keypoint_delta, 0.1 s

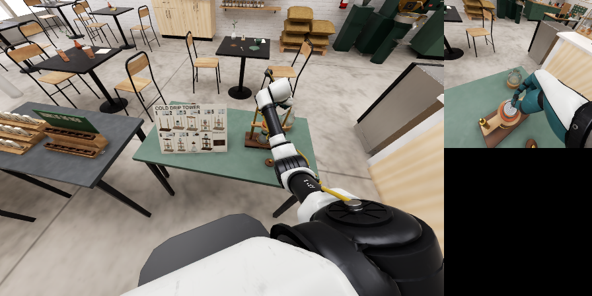R 277 483 650, -16 92 36, 89 -3 46, 1, tips 16 36 124, 16 59 125, 7 45 62, -10 43 56, -22 42 51. Base. Camera 781, 0 79 61, 100 0 0

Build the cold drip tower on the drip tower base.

R500532499503500503495500499t502513496i502487496m500500500r500500500l500500500 B500500500
